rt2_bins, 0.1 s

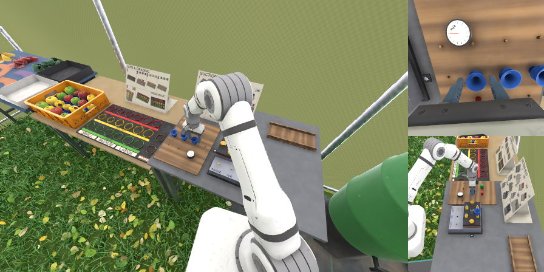R 512 388 51, 0 0 -100, 12 99 0, 55. Base. Camera -2 173 737, 62 19 -77, 29 -96 0

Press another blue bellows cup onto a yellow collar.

0 127 128 127 128 128 128 128 128 128 128
